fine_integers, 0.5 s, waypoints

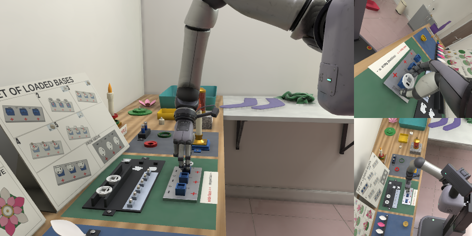R 397 -198 37, 0 0 -100, 4 100 0, 43, tips 13 11 105, 20 67 105, 5 67 105, -8 34 54. Base. Camera 304 532 353, 16 -96 -25, -99 -16 -1
39675,-19834,3712,-662,-31387,-5,4330,1286,1138,10491,2042,6733,10547,505,6724,10540,-844,3403,5429,0,0,0

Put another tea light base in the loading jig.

39873,-19802,4712,-943,-31557,62,4470,1274,1038,10489,1942,6747,10544,507,6745,10538,-844,3403,5482,-12,-17,-4
